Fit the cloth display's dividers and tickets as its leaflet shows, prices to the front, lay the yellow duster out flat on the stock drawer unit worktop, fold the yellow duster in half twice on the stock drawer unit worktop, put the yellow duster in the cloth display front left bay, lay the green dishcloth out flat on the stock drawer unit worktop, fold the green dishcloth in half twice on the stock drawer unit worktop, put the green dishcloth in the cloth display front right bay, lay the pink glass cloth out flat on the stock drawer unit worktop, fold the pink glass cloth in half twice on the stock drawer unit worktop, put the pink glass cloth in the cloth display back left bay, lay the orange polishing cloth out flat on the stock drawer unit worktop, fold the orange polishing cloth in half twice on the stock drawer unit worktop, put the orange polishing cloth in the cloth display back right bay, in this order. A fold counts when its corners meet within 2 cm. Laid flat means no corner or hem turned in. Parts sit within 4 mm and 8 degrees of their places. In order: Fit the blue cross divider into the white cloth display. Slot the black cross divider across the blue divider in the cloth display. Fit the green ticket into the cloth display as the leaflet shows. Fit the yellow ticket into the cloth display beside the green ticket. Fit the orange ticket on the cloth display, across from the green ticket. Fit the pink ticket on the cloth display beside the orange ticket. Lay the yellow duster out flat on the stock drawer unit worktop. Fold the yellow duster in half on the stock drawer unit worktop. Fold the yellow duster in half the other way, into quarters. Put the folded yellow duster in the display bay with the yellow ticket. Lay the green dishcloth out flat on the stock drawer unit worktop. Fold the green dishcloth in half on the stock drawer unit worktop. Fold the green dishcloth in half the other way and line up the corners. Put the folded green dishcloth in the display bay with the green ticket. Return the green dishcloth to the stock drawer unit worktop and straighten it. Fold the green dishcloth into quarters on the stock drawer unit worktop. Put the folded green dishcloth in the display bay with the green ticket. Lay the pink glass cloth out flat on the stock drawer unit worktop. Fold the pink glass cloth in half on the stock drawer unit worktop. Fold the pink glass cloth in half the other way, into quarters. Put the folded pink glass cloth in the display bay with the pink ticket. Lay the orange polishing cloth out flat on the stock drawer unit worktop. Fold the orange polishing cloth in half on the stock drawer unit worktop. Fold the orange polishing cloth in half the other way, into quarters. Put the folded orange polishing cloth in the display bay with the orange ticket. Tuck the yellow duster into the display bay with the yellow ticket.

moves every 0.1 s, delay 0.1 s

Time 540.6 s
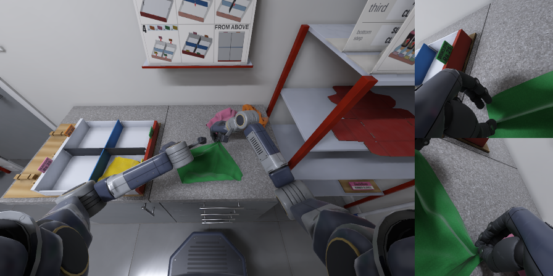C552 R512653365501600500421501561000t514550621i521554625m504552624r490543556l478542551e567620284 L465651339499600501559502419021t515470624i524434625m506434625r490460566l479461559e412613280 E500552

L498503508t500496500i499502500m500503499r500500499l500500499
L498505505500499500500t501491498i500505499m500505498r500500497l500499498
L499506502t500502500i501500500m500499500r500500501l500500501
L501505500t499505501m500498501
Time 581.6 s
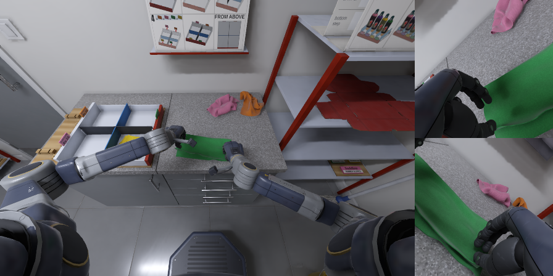C552 R522653345496594534489466593005t515537625i523556625m506557625r490540566l478539559e598614267 L469643355501600508488508401026t514474624i524433626m507432625r490460566l479461560e396590286 E500552

L500496500
L500498499499500500500
hold
hold
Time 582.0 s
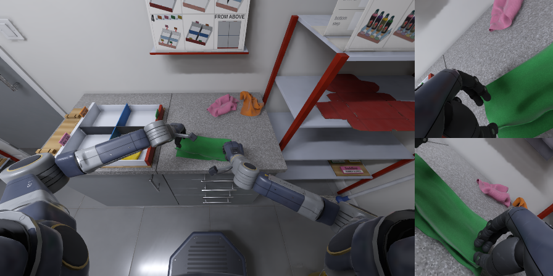C552 R522653345496594534489466593005t515537625i523556625m506557625r490540566l478539559e598614267 L469642355500600504488504401035t515478624i524428626m507428625r490460566l479461560e396589288 E500552

L499502499500501500500t500499500i500501500
L498506499500502500500t499500500
L496510499500503500500t500494499i499504499m500503499l500500499
L495512498499505500500t500498500i500502500m500503500l501500500
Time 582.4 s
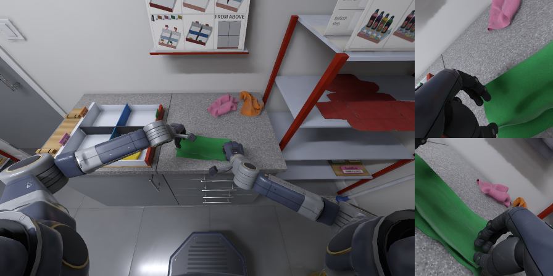C552 R522653345496594534489466593005t515537625i523556625m506557625r490540566l478539559e598614267 L469643355500600504487504401034t515478624i524429626m507428625r490460566l479461560e396589287 E500552

L496512498499505500500t501493499i500504499m500503499r500500499l500500499
L496512499500504500500t500501501i500500501m500501501r500500501l500500501e498499498
L498513499t500493499i500503499m500503499r500500499l500500499
L499512499t499503501i500499501m500500501r500500501l500500501
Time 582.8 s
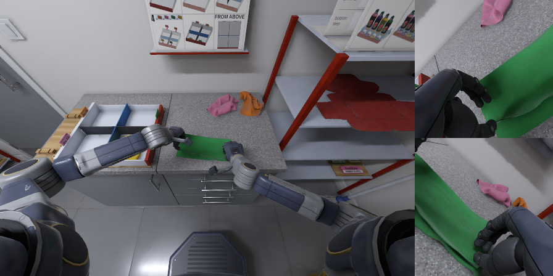C552 R522653345496594534489466593005t515537625i523556625m506557625r490540566l478539559e598614267 L467649355500600503480503402027t515473624i524432625m507431625r490460566l479461559e395590285 E500552

L500510498i500499500
L500507499
Lt500502500
hold
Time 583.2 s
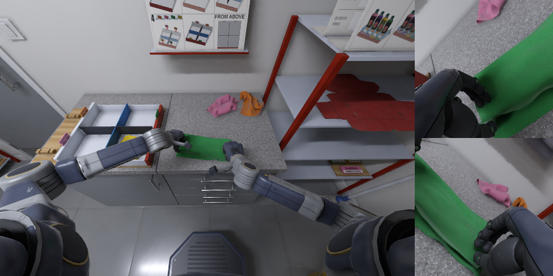C552 R522653345496594534489466593005t515537625i523556625m506557625r490540566l478539559e598614267 L466654355501600503480503402029t515475625i524431625m507431625r490460566l478461560e395592284 E500552

hold
L500500499
hold
L500501499
L500502499
Lt501496499i500502499m500502499l500500499
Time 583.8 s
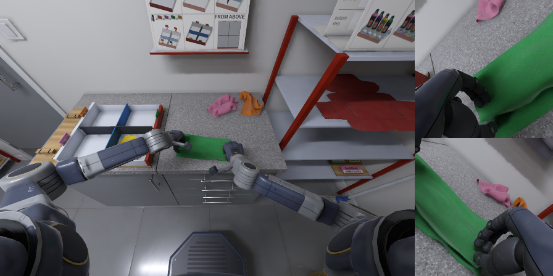C552 R522653345496594534489466593005t515537625i523556625m506557625r490540566l478539559e598614267 L466654355501600503480503402030t515476624i524431625m507431625r490460566l478461560e395592284 E500552

L501501499t501487497i499506499m499506498r500500498l501500498
L501501499t502477493i499511497m499511496r500500497l501500497
L500501499t503473490i498513496m499513495r500500497
L500501499t502483494i499509497m500509497r500500497l501500497
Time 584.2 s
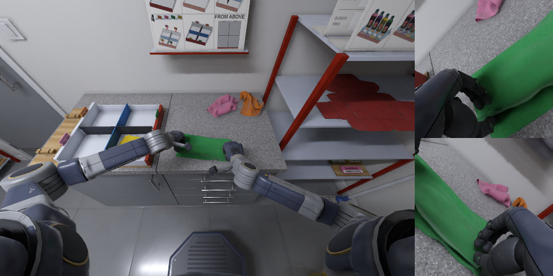C552 R522653345496594534489466593005t515537625i523556625m506557625r490540566l478539559e598614267 L467655355501600503480503402004t516459620i523440623m506440622r490460564l479461558e395593283 E500552

L500502499t498519506i501492503m501492504r500500502l500500502
Lt499511505i501495503m501496503
L500501499t499499501i500502500m500503500r500499500l500500501
Lt499505501i501498501m500498501r500500501l500500501
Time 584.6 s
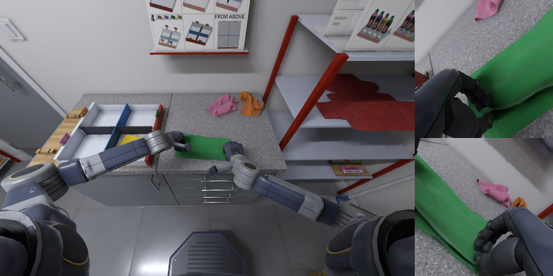C552 R522653345496594534489466593005t515537625i523556625m506557625r490540566l478539559e598614267 L467655355501600504480504402012t515465623i523438624m506438624r490460565l479461558e395593283 E500552

L500502499t499507502m500497502r500500501
Lt500502501i501497501m500499501
L500502498499500501500t501490498i500503499m500504499r500500499l500500499
L500502499t502480493i499508497m499509496r500500497l501500497
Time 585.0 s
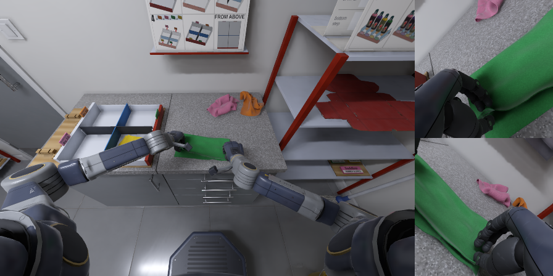C552 R522653345496594534489466593005t515537625i523556625m506557625r490540566l478539559e598615267 L466655355501600504480504402011t515465624i523438625m506439625r490460566l479461559e396593284 E500552

L500501499t503478491i498510497m499510496
Lt503476487i498512495m499512494r500500497l501499497
Lt503475486i498513495m500512494r500500497
Li498513495m500512494l500500498
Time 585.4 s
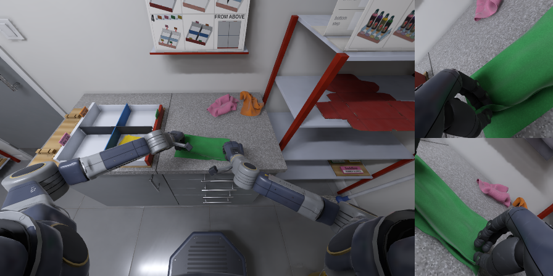C552 R522653345496594534489466593005t515537625i523556625m506557625r490540566l478539559e598614267 L467655355500600503480503402000t516454621i523442623m505444623r490460562l479460556e396593284 E500552

L500501499i498513495r500500497l500500498
Lt503476487i498514495l500500498
Li498514495m498513494r500499497l500499498
Lt504476486l500499498
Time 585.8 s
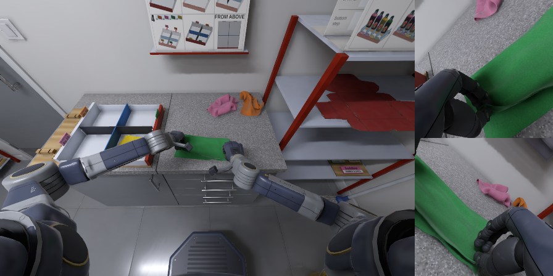C552 R522653345496594534489466593005t515537625i523556625m506557625r490540566l478539559e598614267 L467655355500600503480503402000t516453620i523442624m507445623r490460559l479460553e396593284 E500552

Lt504475486i498515494
Lr499499499l500499499
Lm500513493
Lr500499499
Lr500499499
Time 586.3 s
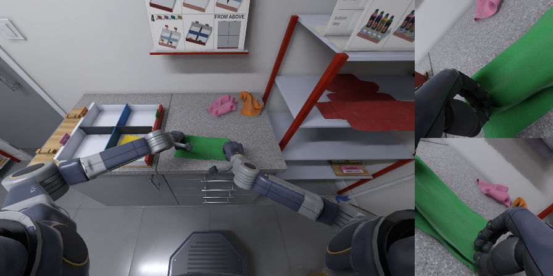C552 R522653345496594534489466593005t515537625i523556625m506557625r490540566l478539559e598614267 L467655355500600503480503402000t515452620i523444624m504445623r490459557l478459551e396593284 E500552

hold
L499499499501500500500r500499499
L499495500502500499500
L500489501503500499500
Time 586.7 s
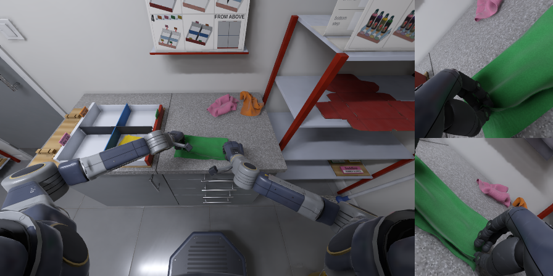C552 R522653345496594534489466593005t515537625i523556625m506557625r490540566l478539559e598614267 L466655355500600504480504402000t515452620i523444624m503446623r490458556l478458551e396593284 E500552

L501484501504499499500i497514494
L502482502506499498500t505476486
L504482502507500498500
L505483503507500499500
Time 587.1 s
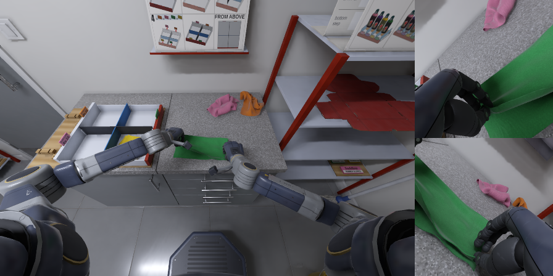C552 R522653345496594534489466593005t515537625i523556625m506557625r490540566l478539559e598614267 L467648356503599513480513403000t514452620i522444624m503447623r490457556l478459551e394594281 E500552

L505483503507500499500e500499500
L504486500507500498500m502512494
L502490494508500498500
L501495488508500498500
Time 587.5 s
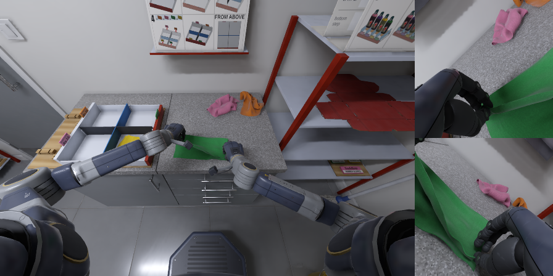C552 R522653345496594534489466593005t515537625i523556625m506557625r490540566l478539559e598614267 L469642357505597523481524405000t515452620i523444624m507447623r490457556l478459551e394596278 E500552

L499498483508500499500t504475486i498515494m498513494
L498503482508500499500
L497509484508500498500
L496513486507500498500t504474485i497516493m501513493
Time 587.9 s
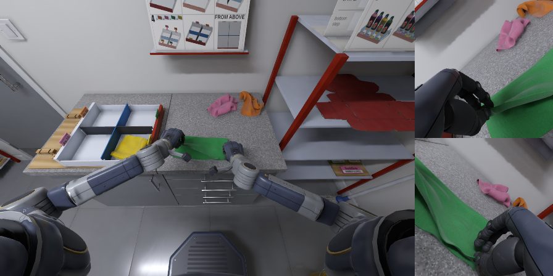C552 R522653345496594534489466593005t515537625i523556625m506557625r490540566l478539559e598615267 L469642351507594534482534408000t516452621i524444624m503448623r490457556l478459551e393602270 E500552

L496513487506501499500
L497514487506500499500
L497515489505500499500e504513474
L497513491504500499500m499514492e503509481
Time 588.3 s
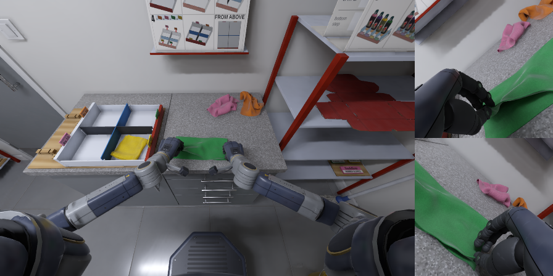C552 R523653345496594534489466593005t515537625i523556625m506557625r490540566l478539559e598614267 L467649346509590543482544412000t517452621i526445624m506448624r490457556l478459551e395610253 E500552

L498510494503500499500e503506486
L499507497e503504491
Le502501497
L500500499m502512493
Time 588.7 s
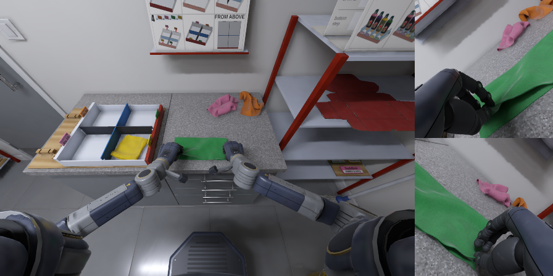C552 R522653345496594534489466593005t515537625i523556625m506557625r490540566l478539559e598614267 L466652345510589546483547413000t517451621i526445624m503449623r490457556l478459551e396612249 E500552

hold
hold
hold
L499500497
L498502495t503474484
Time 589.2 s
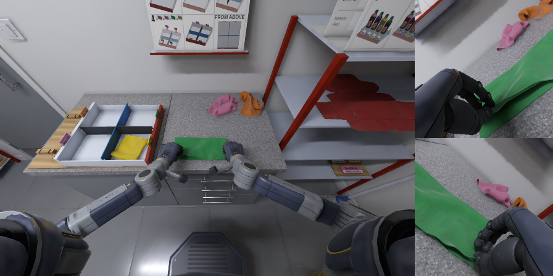C552 R522653345496594534489466593005t515537625i523556625m506557625r490540566l478539559e598615267 L466653345510589545483546413000t517451621i526445624m505449623r490457556l478459551e396612248 E500552

L498502495
L498501496t502474485
L499500496t501482491i495511496m500508495r500501502l500500501
L499499496t499500499i497503499m501499499r500502506l500501503
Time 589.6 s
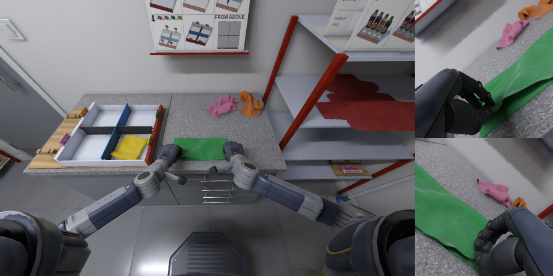C552 R522653345496594534489466593005t515537625i523556625m506557625r490540566l478539559e598615267 L465653343510589545483546413000t517451621i526444624m505449623r490457556l478459551e395612246 E500552

L500498496t498516503i499494501m501490502l501502507
L500497495i500497500m502492502
L500497494t497523503i499490500m501486502r500500502
L500497494t499508501i500496500m500495500r500500502l500500502
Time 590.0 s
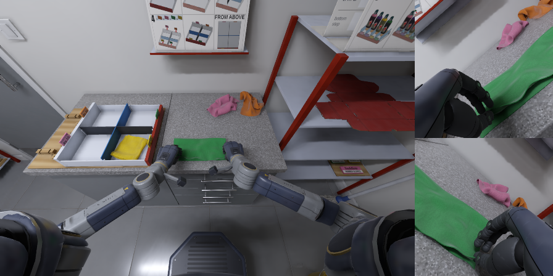C552 R522653345496594534489466593005t515537625i523556625m506557625r490540566l478539559e598615267 L465653341510589545483546413010t515465624i524440625m506440625r490459562l479461558e395612245 E500552

R500497500 L500497493t500506500i500494500m500494500r500500502
R500494501 L500496493r500500502
R500490501499500500500 L500492495499500501500r500500502
R500487502498500500500e502494511 L500488497496500501500t500500501i500500501m500501500r500500502
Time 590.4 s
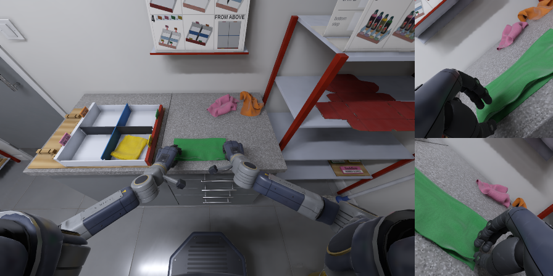C552 R522652345496594534489466594005t515537625i523556625m506557625r490540566l478539559e598614268 L465651339509589545483546413025t515473624i524433625m506433625r490459564l479461559e394610244 E500552

R498484503497500500500 L501485501494499501500t500499500i500501500m500501500
R497482504496500499500 L502483505492498502500t500496500i500503500m500504500
R497484505496500499500 L501483510490498502500t500494498m500502499
R497487505 L501485515490498502500t501485496i499507498m500506497r500500498l500500498
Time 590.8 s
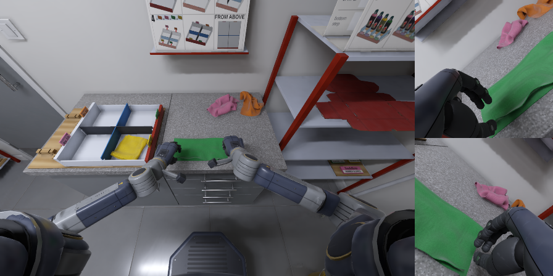C552 R522645347497596529489471595005t515537625i523556625m506557625r490540566l478539559e598611275 L466645340507593536483537408021t515471624i524435625m506435625r490459566l479461559e391605256 E500552

R498491504498500500500 L501491519492498502500t500497500i500505500m500505500r500501500l500500501
R498493502498500500500 L501497519494498501500m500503501r500500501e504491530
L501499512t499503502i500502501m500502502e503494517
Lt500499501i500503500m500503500
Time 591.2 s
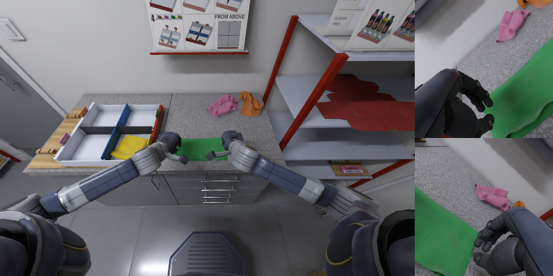C552 R520641349497597526489474596005t515537625i523556625m506557625r490540566l478539559e597610278 L466642348504597525485525404011t515466624i524440625m506440625r490460566l479461560e392601268 E500552

Lt500499500i500501500m500501500
R500500499 Lt501486496i499508498m499507497r500500498l500500498
Lt500499500i500501500m500501500r500500499l500501500
R499503500 L499503501t501491497i499504498m500504498r500500498l500500499
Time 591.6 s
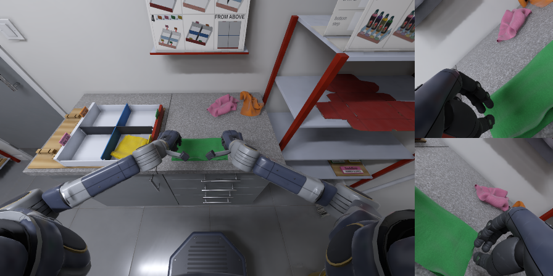C552 R520641349497597526489474596005t515537625i523556625m506557625r490540566l478539559e597610278 L466642348504597525485526404000t515459623i523446624m506445624r490460565l479461559e392601268 E500552

R499506501 L498506502501500500500t500506502i500498501m500497502r500500501l500500501
R498509501501500500500 L497509502t500504501i500498501m500498501
R497511502502500500500 L496511502502500500500t499505502
R497512502502500501500 L495512502
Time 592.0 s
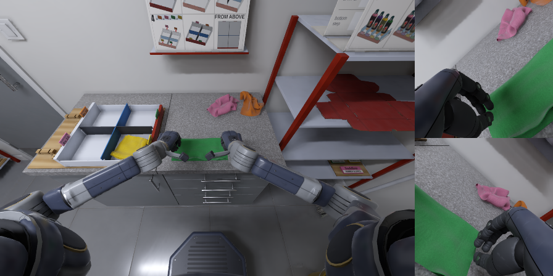C552 R520645349497596526489473596005t515537625i523556625m506557625r490540566l478539559e595612277 L464645349504596526485527405004t515462624i523444625m506443625r490460566l478461560e392603266 E500552

R497513501502500501500 L496512501502500500500
R499512499502500500500e499503497 L497511498502499499500
R500511495502500500500 L498510494502500499500
R500509491 L499510491
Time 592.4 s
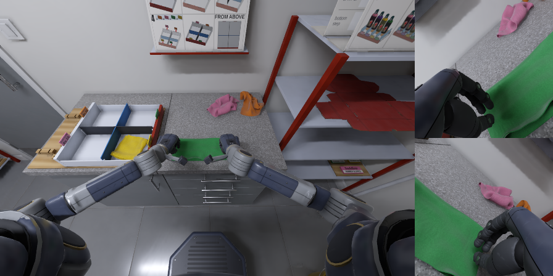C552 R519650350497596529489471595005t515537625i523556625m506557625r490540566l478539559e595613275 L463650349505596529486530405005t515463624i523444625m506443625r490460566l478461560e393606261 E500552

R500508489501500500500 L500509489501500500500
R500505490 L500505490
R500503493 L500502492
R501501496
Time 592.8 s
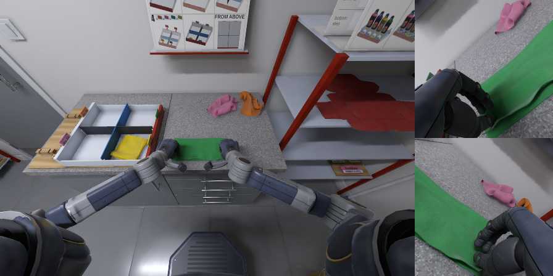C552 R518653346497595530489469595005t515537625i523556625m506557625r490540566l478539559e595615271 L463653346505595530486531406005t515463624i523444625m506443625r490460566l478461560e393608257 E500552

R501501498
L501500499
hold
R500499499
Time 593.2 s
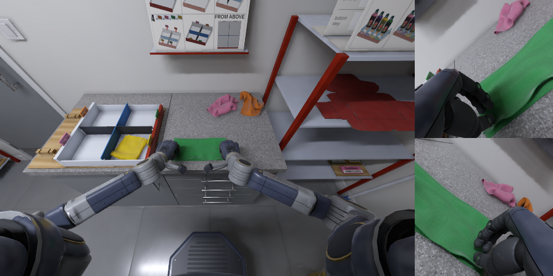C552 R519654346497595530489470595005t515537625i523556625m506557625r490540566l478539559e595615271 L463654345505595530486531406005t515463624i523444625m506443625r490460566l478461560e393608257 E500552

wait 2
R500500499 L500500499
R500501499 L500501499
R500502499 L500502499
R501502498
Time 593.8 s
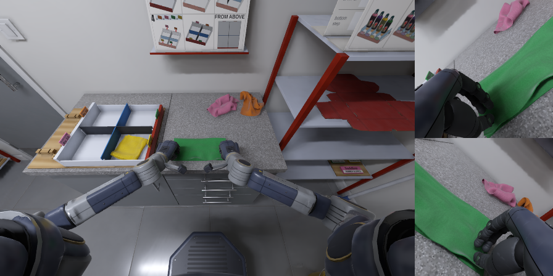C552 R518654346497595530489469595005t515537624i523556625m506557625r490540566l478539559e595615271 L463654345505595530486531406004t515463624i523444625m506443625r490460566l478461560e393608257 E500552

R501502496 L501502497
R502502494 L502502494
R502501491 L503501491
R503501488t500496501 L503501489t501504501
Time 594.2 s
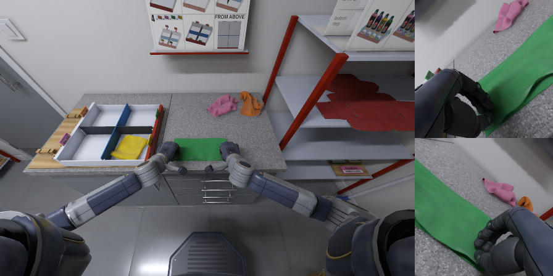C552 R519654344497595530489469595002t515540624i523556625m506557625r490540566l478539559e596615270 L463655344505595530486531406002t514460624i523444625m506443625r490460566l478461560e394609256 E500552

R503501487 L503501488
R503501487t500495501 L503501487t501505501
R503501487t500494501 L503501487t501506501
R503501487t499494501 L503501488t501506502
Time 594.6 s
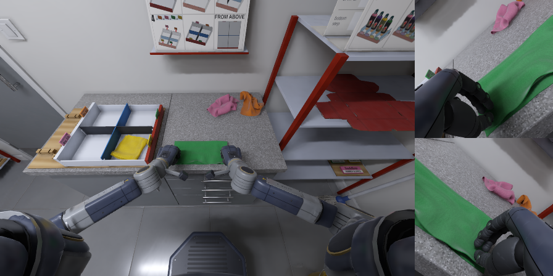C552 R520654339496595531489469594002t515540623i523556625m506557625r490540566l478539559e598615266 L465655338505595531486531406003t515461623i523444625m506443625r490460566l478461560e394610252 E500552

R503501488t499493502 L503501489
R503501490 L503502490t500506502
R503502492t499493502 L502502492
R502502494 L501501495t500507502
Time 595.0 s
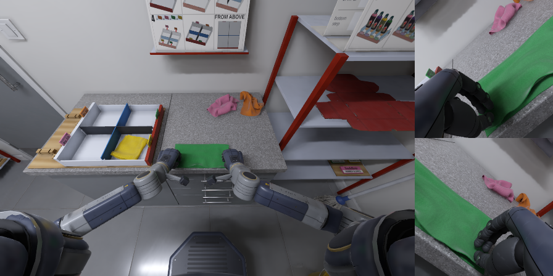C552 R521654335496595531489469594003t515539624i523556625m506557625r490540566l478539559e600615264 L466654335505595531486531406003t515461624i523444625m506443625r490460566l478461560e394610250 E500552

Lt500508502
Rt499492502 L500502498
hold
hold
R500497499t499492502 L500497499t500508501
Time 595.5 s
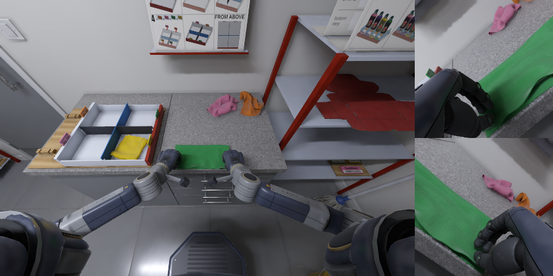C552 R522654334496595531489469595004t515538624i523556625m506557625r490540566l478539559e600615263 L466654334505595531486531406004t515462624i523444625m506443625r490460566l478461560e394610249 E500552

R500492500t500488502i500503500m500503500 L500492500t500509501i500499500m500499500
R500488504501497500500t500490501 L501487504499502501500t500507501
R501485507502494500500t500497499i500504500m500503500 L502484508498505501500t500501500i500497500m500498500
R502485511502492500500t500501499i500505500m500505500 L504483511497507502500t500497499m500498500
